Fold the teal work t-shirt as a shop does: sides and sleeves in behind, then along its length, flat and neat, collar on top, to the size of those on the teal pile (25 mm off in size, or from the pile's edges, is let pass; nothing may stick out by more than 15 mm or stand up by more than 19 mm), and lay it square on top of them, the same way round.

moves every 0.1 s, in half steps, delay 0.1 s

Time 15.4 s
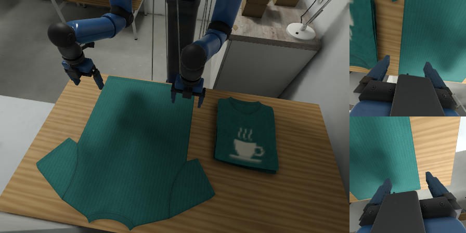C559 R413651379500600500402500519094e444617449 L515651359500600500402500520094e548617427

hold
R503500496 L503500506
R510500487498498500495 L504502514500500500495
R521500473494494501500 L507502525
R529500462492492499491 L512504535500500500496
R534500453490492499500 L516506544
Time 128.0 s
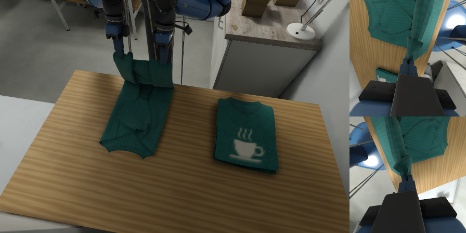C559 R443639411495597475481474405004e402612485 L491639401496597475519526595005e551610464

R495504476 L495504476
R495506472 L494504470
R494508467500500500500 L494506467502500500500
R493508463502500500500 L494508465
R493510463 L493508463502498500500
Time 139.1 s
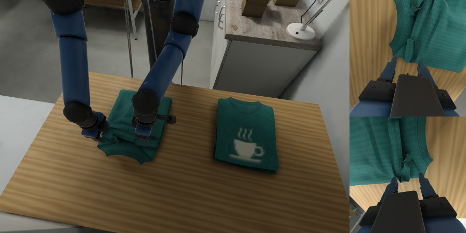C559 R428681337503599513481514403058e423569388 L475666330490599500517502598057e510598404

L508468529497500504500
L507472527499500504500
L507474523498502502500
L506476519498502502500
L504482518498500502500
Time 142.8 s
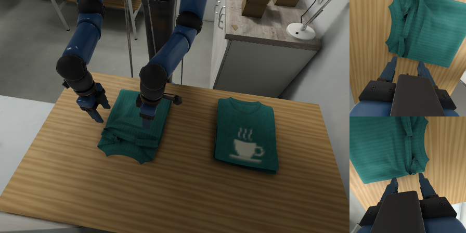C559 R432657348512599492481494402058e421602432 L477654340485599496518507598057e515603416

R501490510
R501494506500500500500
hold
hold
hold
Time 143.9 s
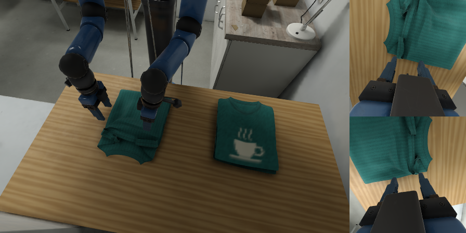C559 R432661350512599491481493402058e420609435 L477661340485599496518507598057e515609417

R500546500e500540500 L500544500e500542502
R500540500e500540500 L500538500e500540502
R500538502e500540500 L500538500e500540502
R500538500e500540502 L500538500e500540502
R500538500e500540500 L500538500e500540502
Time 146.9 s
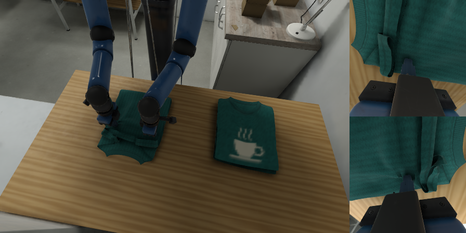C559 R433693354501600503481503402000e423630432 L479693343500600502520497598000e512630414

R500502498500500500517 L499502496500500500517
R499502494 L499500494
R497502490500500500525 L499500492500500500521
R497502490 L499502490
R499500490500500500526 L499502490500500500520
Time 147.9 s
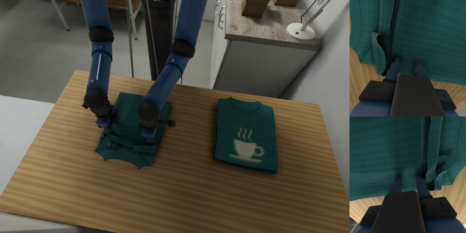C559 R432694351501600503481503402041e423628428 L479694339500600503520497598041e511628410

R497500490498500500509 L499502490500498500509
R497500488 L499502490
R498502488500500500508 L499502490500500500508
R499502490 L499502490
R497502490500500500509 L497502488500500500509
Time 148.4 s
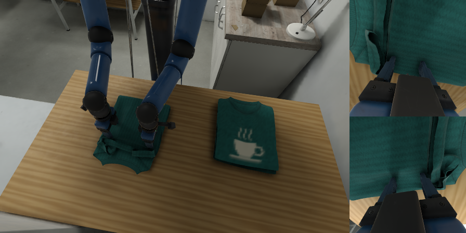C559 R432693348501600502481502402066e423627425 L478694337500600502519498598066e510627408

R497502488 L497502488
R499502490500500500509 L499502490500500500509
R499502490 L499500490
R497502490500500500508 L499502490500500500509
R497502490 L497502490
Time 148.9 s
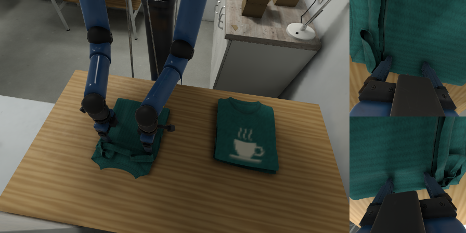C559 R431694345501600503481503402084e423626423 L478694334500600502519498598083e509626406

R499502490 L497502490
R499502490 L499502490
R499502492 L499502492
hold
hold
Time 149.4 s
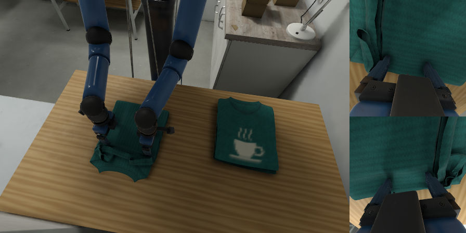C559 R431694343501600502481503402091e423625420 L477694332500600502519498598092e508625403

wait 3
L500500498
R500496502496500502500 L500496500496500501500
R499490504490500503490 L498490502490500501490
R501490506490500501490 L499490504490500501490
R500490502490500501490 L500490500490500501490
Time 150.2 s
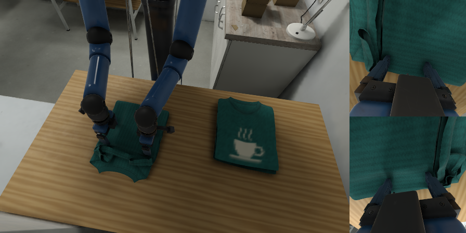C559 R431693343499600499481499402092e423626423 L477693332500600499520501598092e509626406

R499494490490500501500 L499496490490500501500
R495498478492500501500 L496498480490500503490
R495500474492500503460 L495500474492500503460
R495500472490500503490 L496500472492500501460
R495500472492500501490 L495500472492500501490
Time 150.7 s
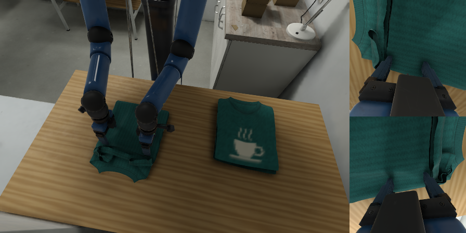C559 R430691340498600491481490402082e423627425 L476692329498600490519510598082e510627407

R495500474494500501490 L495500474494500501490
R495504474 L495504476496500501490
R495508478 L495506478498500500490
R496510484 L496510484500500500490
R499514494500500500490 L499514494500500500490
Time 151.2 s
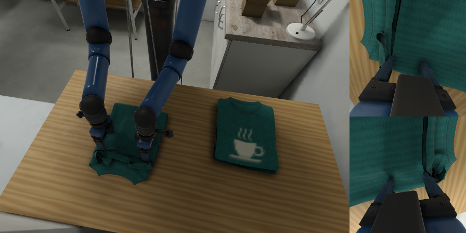C559 R429692333497599486481486403072e423624420 L475692322497599486519514597072e508624403

R500512498500500500490 L500514498500500500490
R500514500498500500490 L500514500500500500490
R500514498498500500490 L500514498500500500490
R500514498500500500490 L500514498
R499514496500500500490 L499512496498500500490
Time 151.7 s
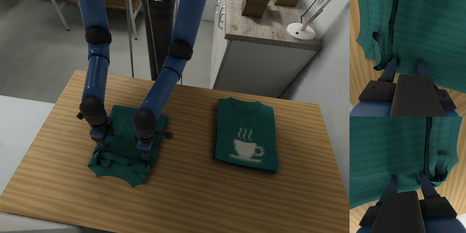C559 R429693333497599487481486403062e423624419 L475693321497599487519513597053e507623401

R499512494498500500490 L499512494498500500490
R497510492498500500490 L499512492498500500490
R497510490498500500490 L499512490
R497510488498500500490 L498510488
R498508488498500500490 L498510488
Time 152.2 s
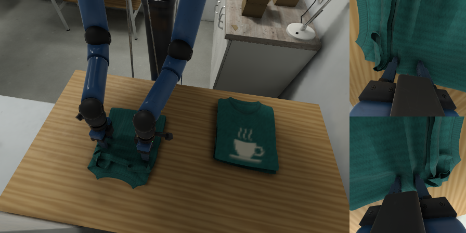C559 R428694332498599487481487403039e423623417 L475693320497599487519513597052e507623400

R498508488502500500500 L498510488502500500490
R498508488506500499508 L498508488504500499495
R497508488506500499500 L498508488506500497500
R497506490506502499516 L500508488506500497512
R497508492506502499500 L499506490
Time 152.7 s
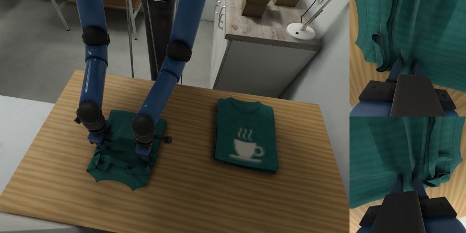C559 R428694329498599490482490402037e423620413 L474694318498600491519510598036e505620395

R499508494504500499508 L499508494502500500508
R499506492502500500500 L501506492502500500500
R497506492502500500508 L501508492504500499507
R497506492502500500500 L499508490
R499508492502500500507 L499506490500500498508
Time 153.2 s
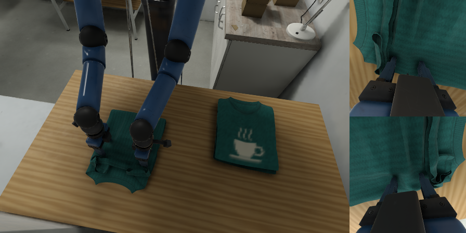C559 R427694327499600494481494402061e423617407 L474694315498600494519506598060e504616390

R499506490 L499506490500500498500
R497506492502500500508 L499508492502500500508
R497506490 L501506490
R499508492 L501508492
R499506492 L499506492
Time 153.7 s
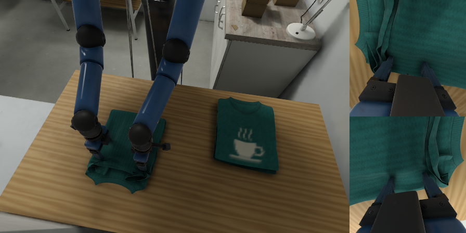C559 R427694324499600496481496402076e423613403 L473694313499600496519504598076e502612386

R499506492500500500500 L499506492
hold
R499506496
hold
hold
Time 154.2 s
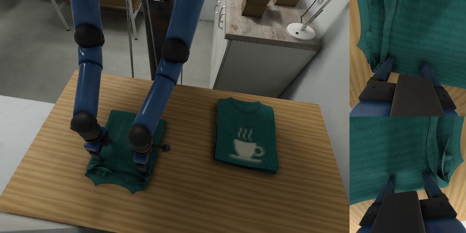C559 R427694323500600497481497402076e423611401 L473694312499600496519504598076e502611385

hold
hold
R501506504 L500506502
R501506510 L503506508
R504506516 L504508518
R505506526 L505508526
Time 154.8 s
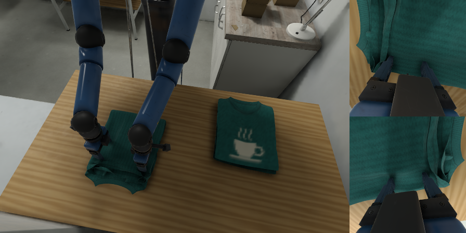C559 R427694324500600496481496402076e422613403 L473694312499600496519505598076e502612386

R506506533 L506506531
R506506535 L508506535
R506506535 L509508537502500498500
R506506535 L508508535
R506506533 L508506533
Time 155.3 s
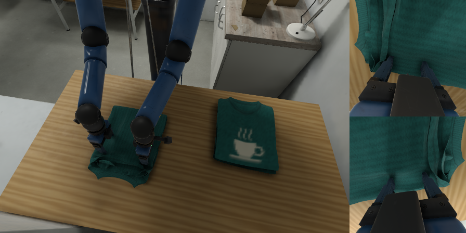C559 R428694332499600496481496402076e423619411 L475694320499600496519504598076e505619394

R506506533 L508506533500500500500
R508506535 L508506535
R508506535 L506506535
R506506535 L506508535
R506506533 L508506533
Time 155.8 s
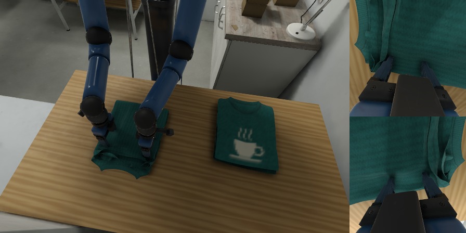C559 R430694340500600496481496402076e423625421 L476694328499600495519505598076e508625403

R506506531 L508506533
R506506530 L506506531
R505504524 L505506524
R502504518 L504506518
R502502512 L503504510
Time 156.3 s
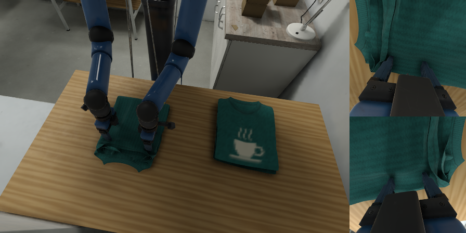C559 R431694346500600496481496402076e423628428 L478694335499600495519505598076e510628410

R501498506 L503500506
R501490504 L502490504
R500480502 L502480504
R500470502 L500470502
R500462502 L500462502
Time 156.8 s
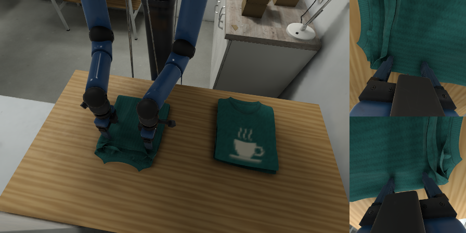C559 R431690347500600496481496402076e423629429 L478691336499600496519504598076e511629411

R500458502 L500456500
R500456500 L500456500
R500460498 L500462500
R500468500 L500468500
R500478500 L500478500
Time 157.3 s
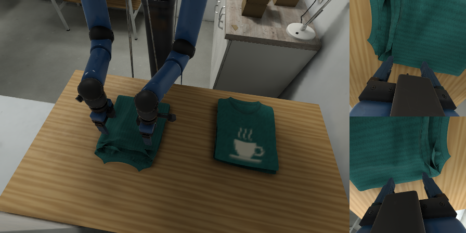C559 R431679347500600496481496402076e423629429 L478679336499600496519504598076e511629411

R500486500 L500488500
L500494500
hold
hold
hold
R510506497498500496487 L490508501501500504487
